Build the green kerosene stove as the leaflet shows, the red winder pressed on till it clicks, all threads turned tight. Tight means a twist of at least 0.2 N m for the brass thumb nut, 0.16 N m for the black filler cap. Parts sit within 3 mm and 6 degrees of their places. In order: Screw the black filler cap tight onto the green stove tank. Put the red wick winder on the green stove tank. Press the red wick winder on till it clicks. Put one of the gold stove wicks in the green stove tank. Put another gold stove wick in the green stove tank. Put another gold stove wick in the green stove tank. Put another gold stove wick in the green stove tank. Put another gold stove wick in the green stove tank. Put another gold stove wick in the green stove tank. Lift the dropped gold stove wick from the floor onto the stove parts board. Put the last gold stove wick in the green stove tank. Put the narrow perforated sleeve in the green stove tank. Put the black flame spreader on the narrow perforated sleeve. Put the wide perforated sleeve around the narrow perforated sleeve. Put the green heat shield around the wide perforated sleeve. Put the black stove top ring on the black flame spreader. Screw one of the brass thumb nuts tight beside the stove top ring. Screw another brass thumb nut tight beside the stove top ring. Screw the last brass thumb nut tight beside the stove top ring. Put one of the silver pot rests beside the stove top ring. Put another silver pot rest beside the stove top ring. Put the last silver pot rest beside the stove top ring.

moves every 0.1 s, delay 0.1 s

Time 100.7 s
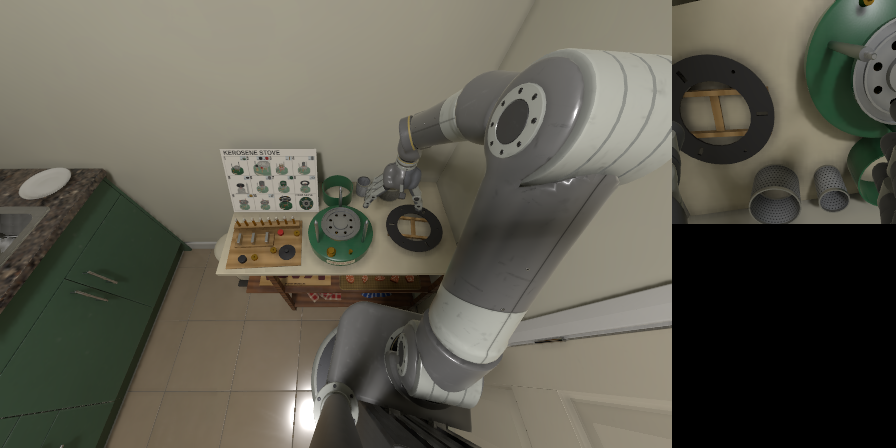C557 R551654376500600500403500523152t500408676i530590678m500590678r470590678e551527296

hold
Ri500503499r500503499
Ri500513494r500513494
Ri500520490r500520490
Ri500528483r500528483
Ri500521485r500521485
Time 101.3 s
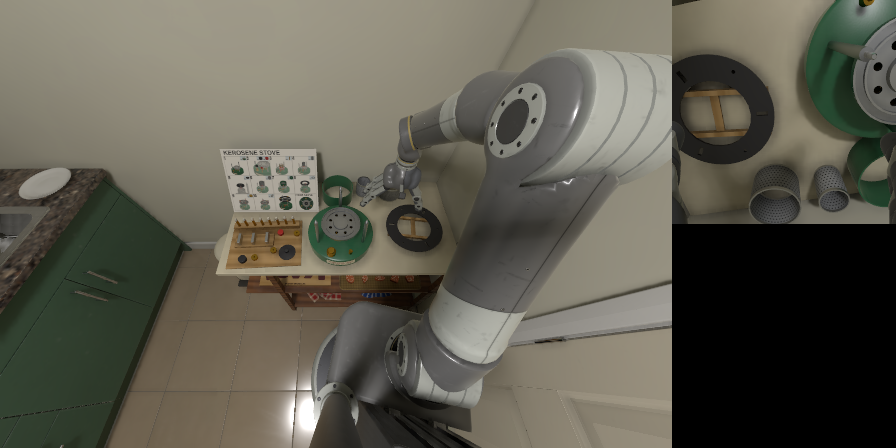C557 R551654376500600500403500523152t500408676i530611668m500590678r470611668e551527296

Ri500511491r500511491
Ri500505496r500505496
hold
Rt500501500i500507494m500499500r500507494
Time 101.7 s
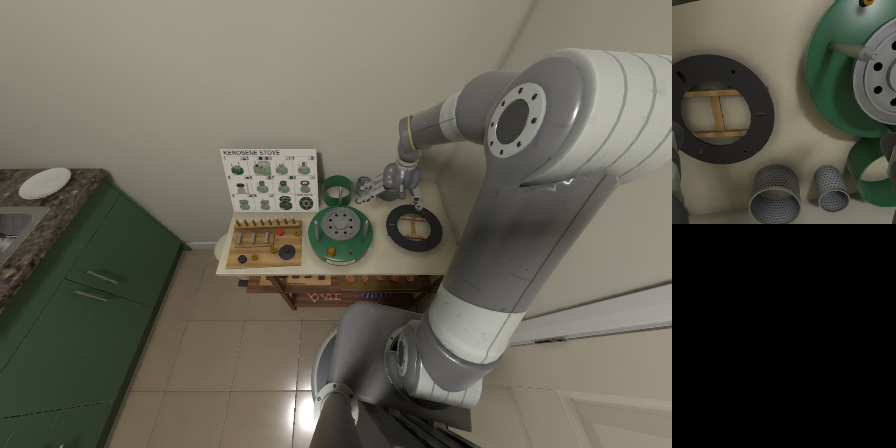C557 R551654376500600500403500523152t500407676i530619662m500590678r470619662e551527296

R500497500t500509500m500491500
R500492500t500512500m500488500
R500489500t500511499m500489499
R500489499t500509499m500490499
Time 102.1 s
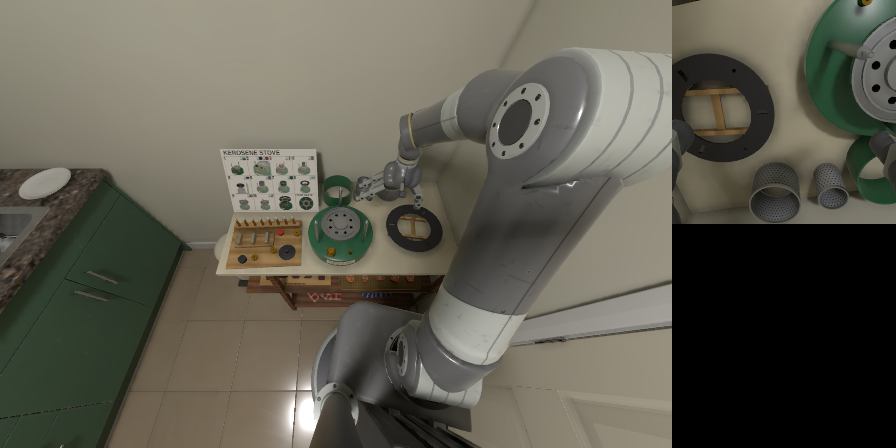C557 R551652376500600500403500523139t500417677i530625657m500579679r470625657e551527295

R500492500t500507500m500489500
Rt500507500m500488500
Rt500507500m500488500
Rt500507500m500488500
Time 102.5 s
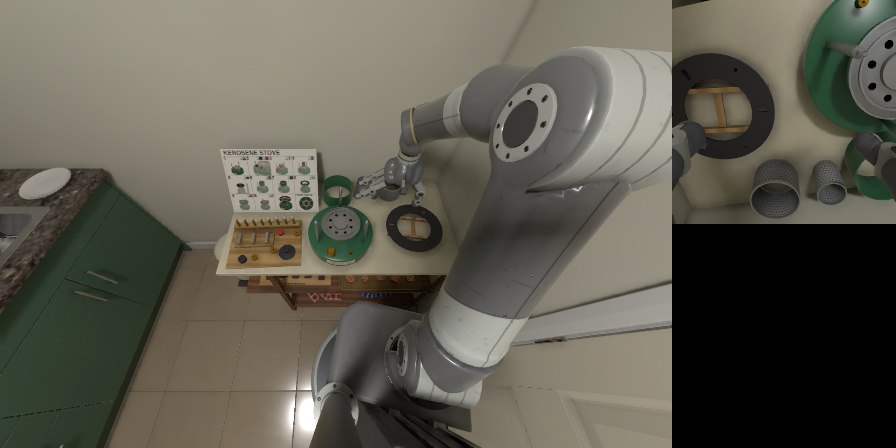C557 R551649376500600500403500523117t500426676i530625657m500566678r470625657e551526293

Rt500508500m500488500
Rt500508499m500488500 B500500501
Rt500509500m500488500 B501500509
Rt500509500m500489500 B503500525
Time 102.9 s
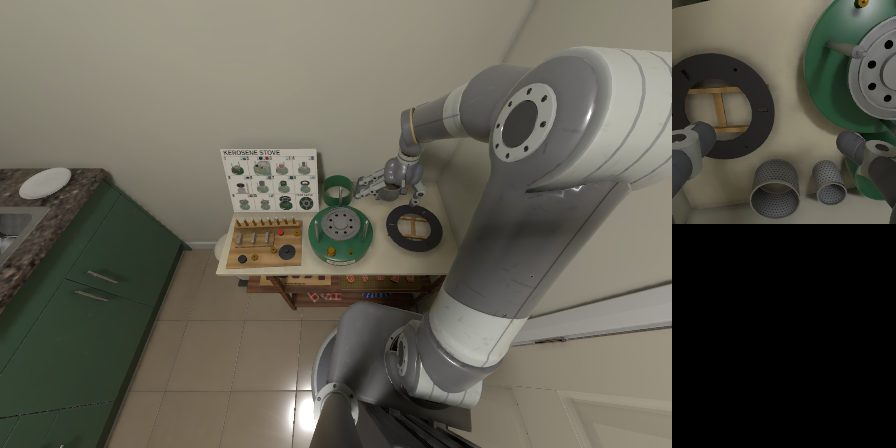C557 R551649376500600500403500523091t500436676i530625657m500550678r470625657e551526293

R499500500t500510500m500495500 B506500543
R498500500t500510500m500496500 B507500556
Rt500510500 B508500562
Rt500510500 B508500564
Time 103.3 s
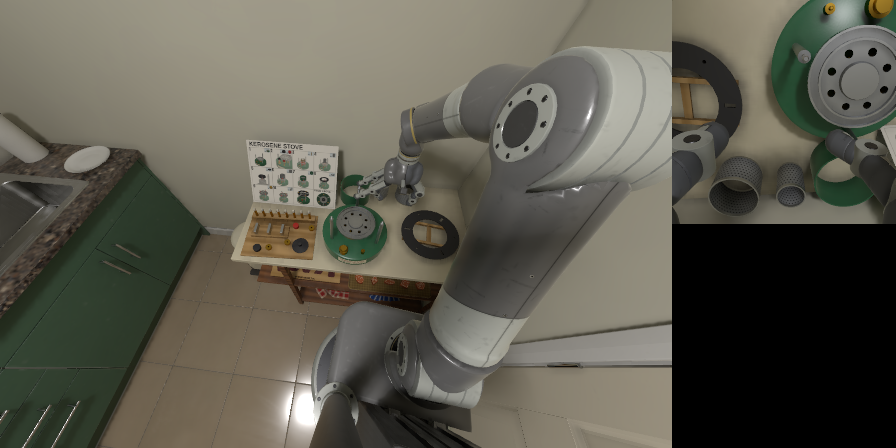C557 R551650376500600500403500523075t500445676i530625657m500544678r470625657e552526292

Rt500502500m500495500 B508500561
Rt500510499i500497503m500482497r500497503 B507500553
Rt500501500i500500499m500499500r500500499 B506500539
Rt500504500i500500499m500506501r500500499 B503500522
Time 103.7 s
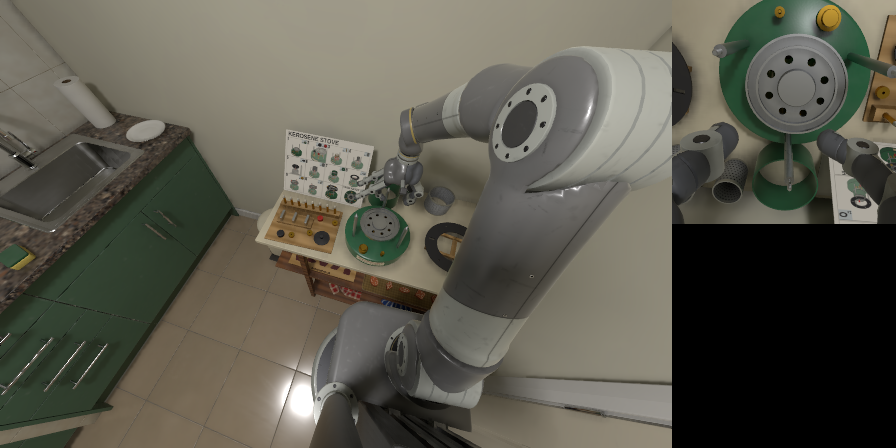C557 R551649376500600500403500523057t500453676i530623658m500533677r470623658e551526293

Ri500502498m500510501r500502498
R502499499
hold
hold
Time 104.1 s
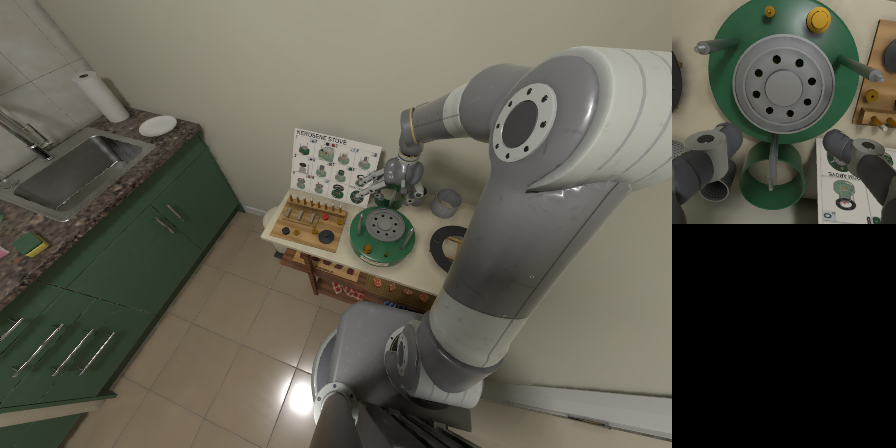C557 R551649376500600500403500523064t500455676i530625656m500542678r470625656e551526293

hold
hold
R488505501500497500500
R473511503500494500500
R457518504500492500500
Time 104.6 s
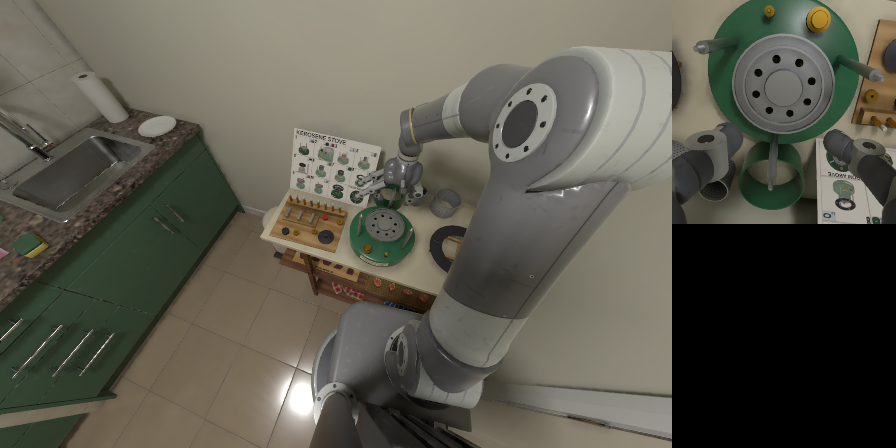C557 R549650376500600500402500521064t500455676i530625657m500542678r470625657e550526294

R445522505500489501500
R441524506500488501500
R440525506500487501500
R440525505500487501500
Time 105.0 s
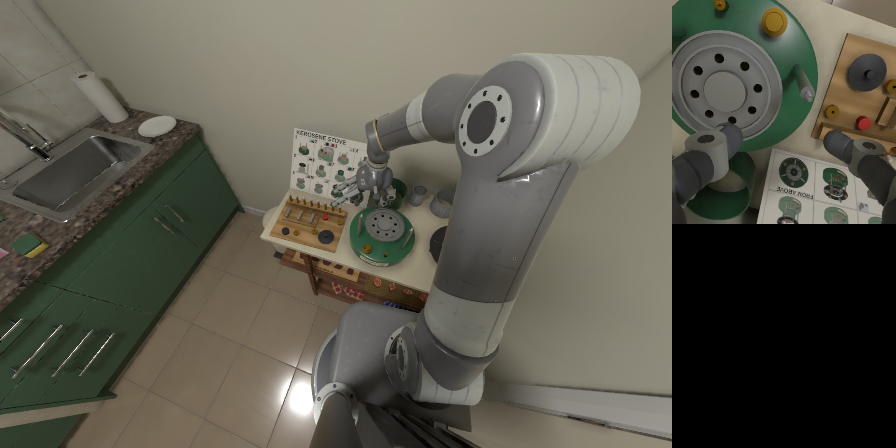C557 R527659378499600500400499506064t500455676i530625657m500542678r470625657e545530302

R440524505500487501500
R441524505500487501500
R440525506500488501500
R440525506501488501500
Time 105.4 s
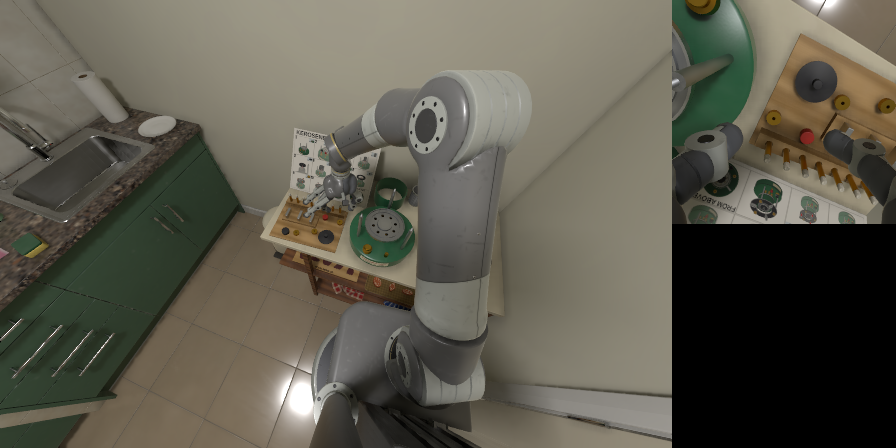C557 R500670381499600498401499486064t500455676i530625657m500542678r470625657e536539314

R440524506501487502500
R441524505501487502500
R441524506501488501500
R440525506501488501500
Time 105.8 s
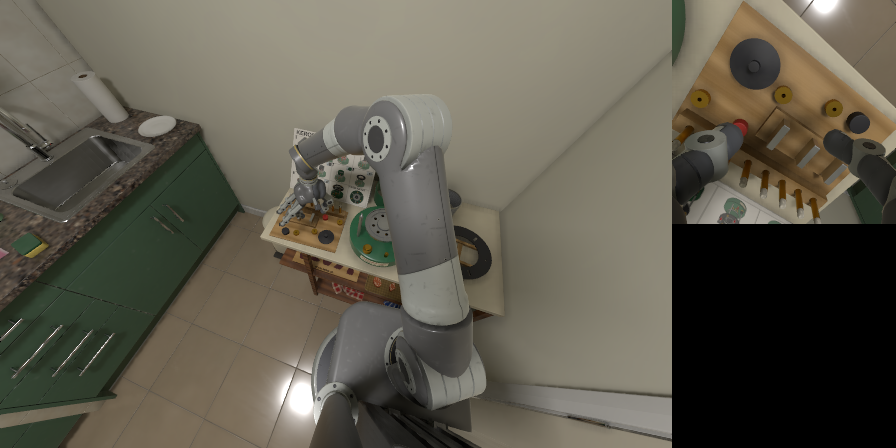C557 R474681383498600498405498468064t500455676i530625657m500542678r470625657e523551324

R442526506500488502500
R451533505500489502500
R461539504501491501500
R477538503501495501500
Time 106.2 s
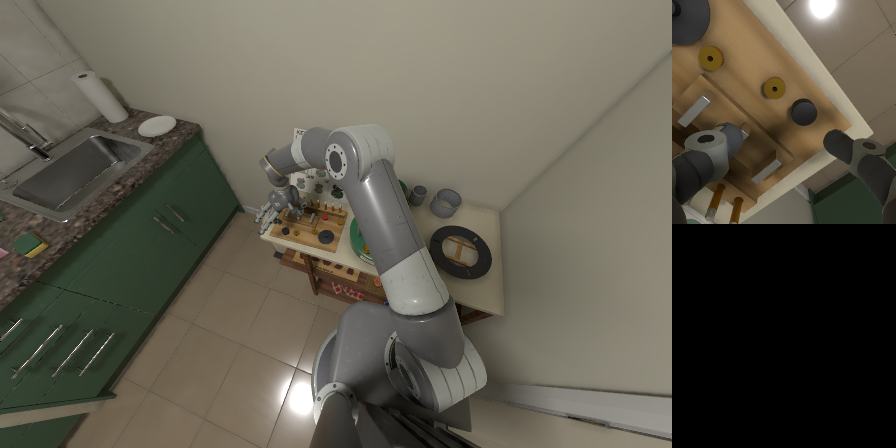C557 R449694385497600497413496452064t500455676i530625657m500542678r470625657e509568331

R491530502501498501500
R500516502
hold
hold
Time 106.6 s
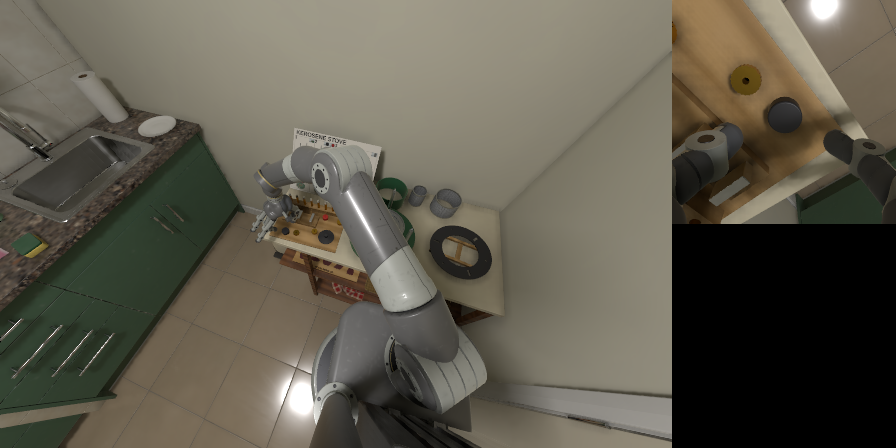C557 R442707386498600497415496447064t500455676i530625657m500542678r470625657e503579334

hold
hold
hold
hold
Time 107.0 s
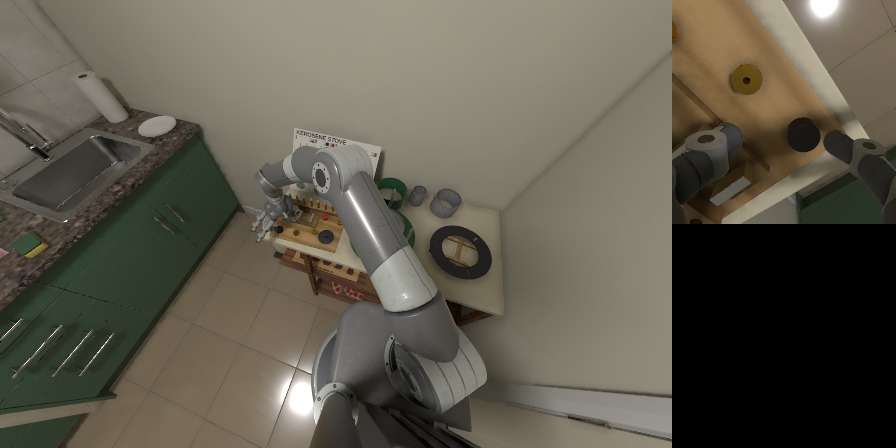C557 R443707386497600498415496447064t500455676i530625657m500542678r470625657e503579334

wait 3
R496500501500510500500
R492501501500522500500
R487502501500533500500e482502490
R485503503501540500500e478504489
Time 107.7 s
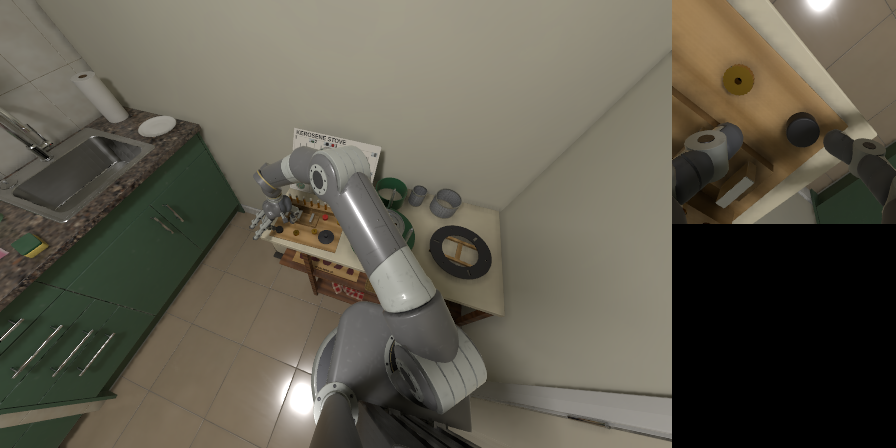C557 R441707386497600498408496461064t500455676i530625657m500542678r470625657e501580333

R486502502501535500500
R491501501500525500500
R496501501500513501500
hold
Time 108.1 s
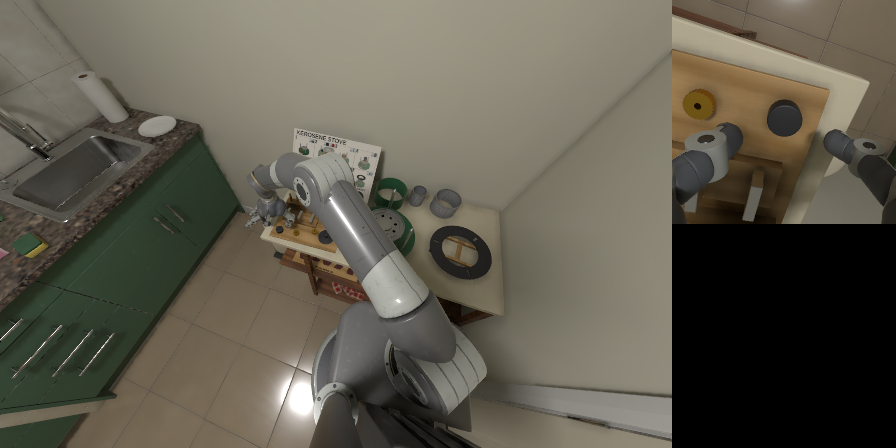C557 R435708388496600500401496512064t500455676i530625657m500542678r470625657e494582330

hold
R500499500
hold
hold
R500507499t500505500m500495500
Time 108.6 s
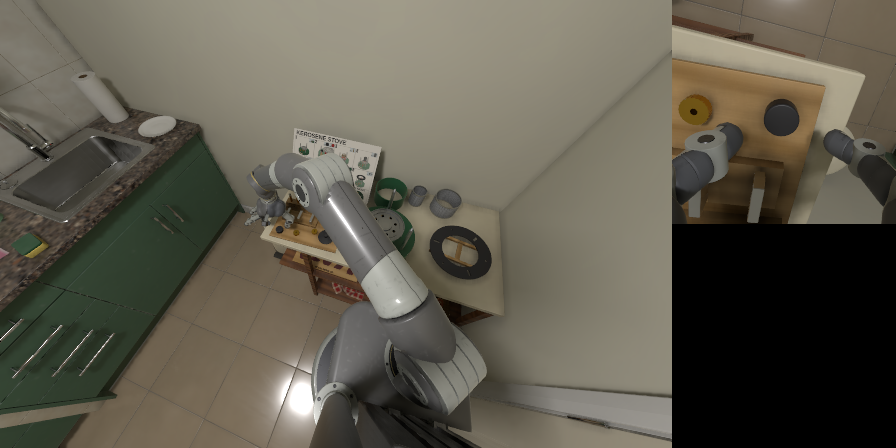C557 R435708388496600501401496515064t500455676i530625657m500542678r470625657e494582330

R500515499
R500518500t500505500m500495500
R500515500t500505500m500495500
R501511499t500505500m500495500
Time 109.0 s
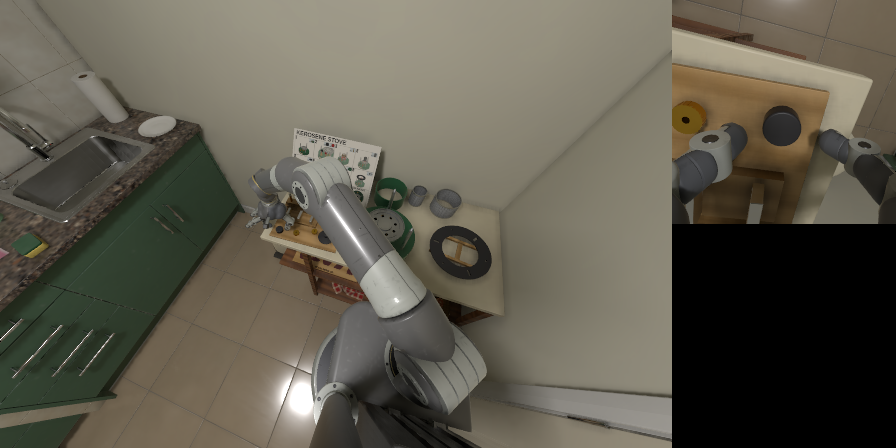C557 R435713388496600501401496515056t500459676i530625657m500538678r470625657e493585330

R500507500t500506500m500495500
Rt500506500m500495500
Rt500506500m500495500
Rt500506500m500495500
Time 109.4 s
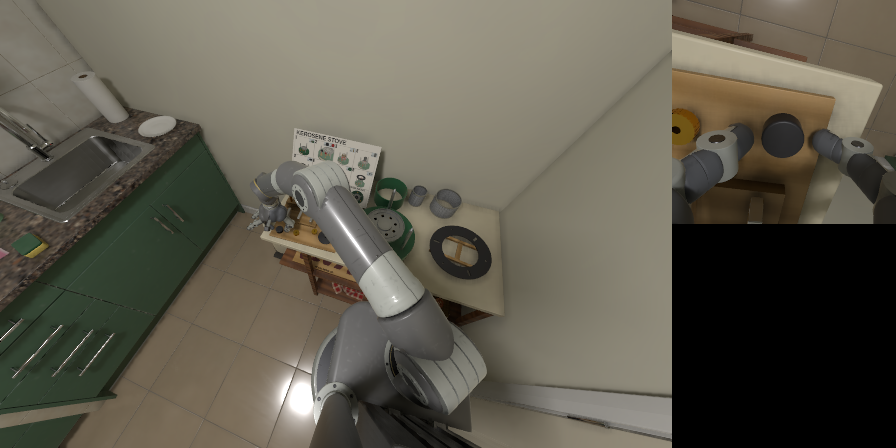C557 R435717388496600501401496515045t500464676i530625657m500532678r470625657e492588331

Rt500506500m500495500
Rt500506500m500495500
Rt500506500m500495500
Rt500501500m500499500
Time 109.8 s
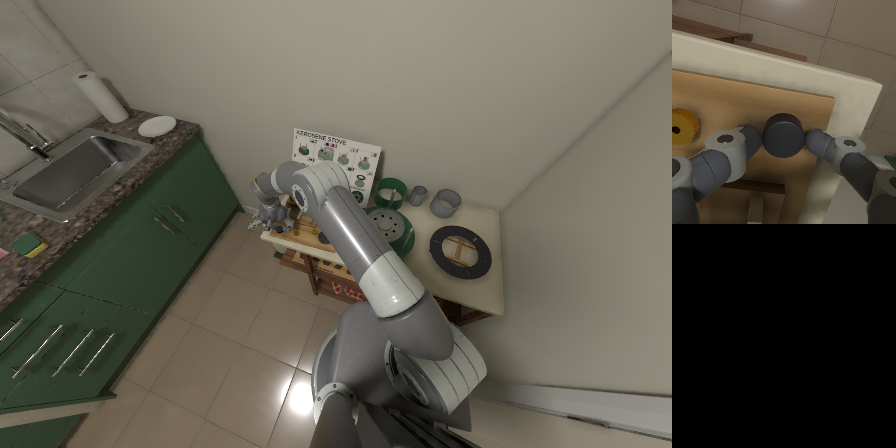C557 R435717388496600501401496515033t500471676i530625657m500527678r470625657e492588331

Rt500508497i500496503m500488496r500496503
Rt500514494i500493506m500477491r500493506
Rt500519493i500493506m500471488r500493506
Ri500492506r500492506
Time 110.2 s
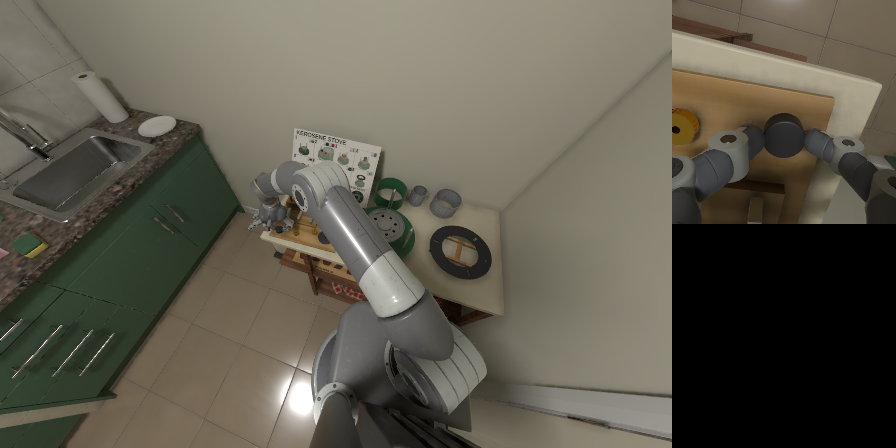C557 R435717388496600501401496515029t500473676i530621659m500526678r470621659e492588331

Ri500492506m500471488r500492506
Ri500492506r500492506
Ri500492505r500492505
R500498500i500492505r500492505
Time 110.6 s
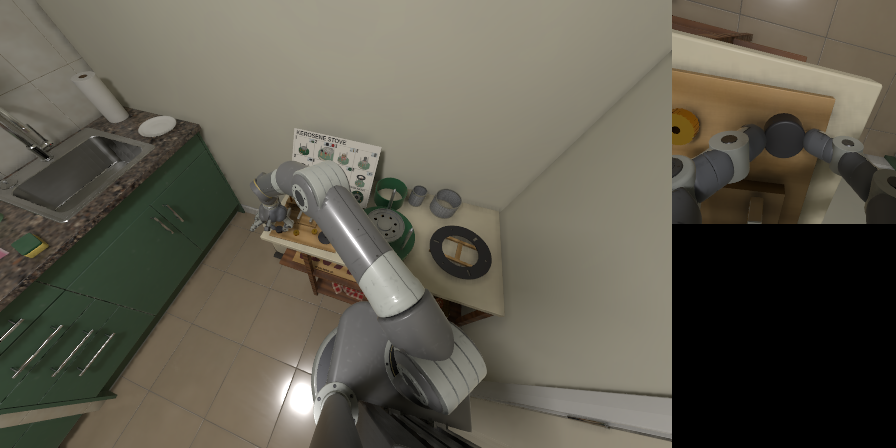C557 R435717388496600501401496515028t500474675i530612667m500525677r470612667e492588331

R500486500i500492505r500492505
R502473499i500492505r500492505
R509467497i500492504r500492504
R519469493
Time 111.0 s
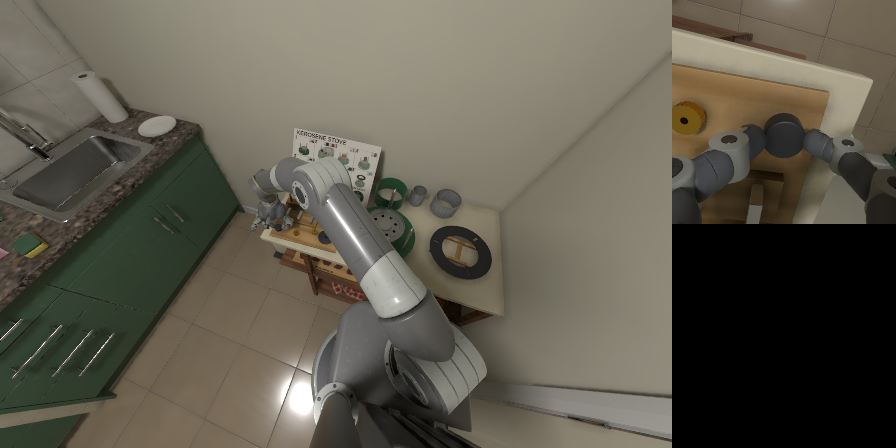C557 R435711387495600501401495515028t500474675i530602673m500525677r470602673e494583330

R536477488
R552486483i500497501r500497501
R561489480
R562489479499499499500
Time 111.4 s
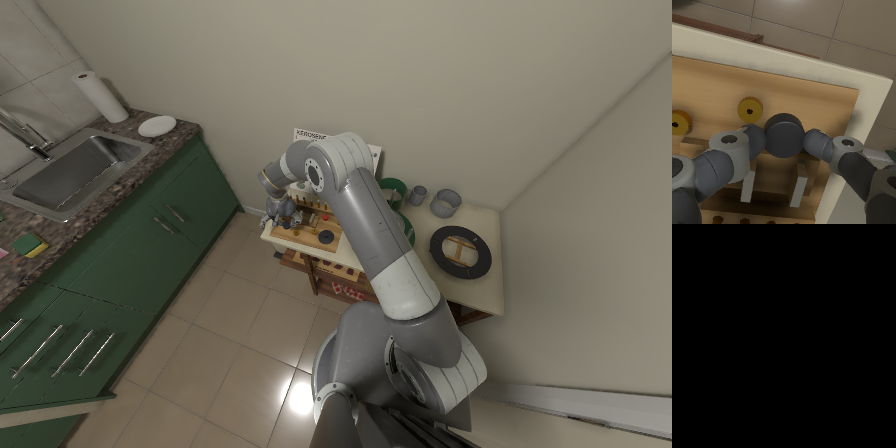C557 R450701382495600501401495514028t500474675i530596676m500525677r470596676e503566327

R562489479
R562489479
R563489479
R563489479
